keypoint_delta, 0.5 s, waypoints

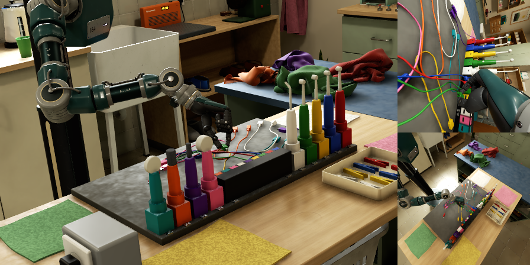R 15 618 1606, 17 81 -56, 96 -1 28, 2, tips 14 34 124, 17 57 126, 6 45 63, -10 43 56, -22 42 51. Base. Camera 710, -3 34 94, 100 8 0

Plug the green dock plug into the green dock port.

R590504561540500512527500518t503519494i503481492m500500501r500500500l500500500 B500500500
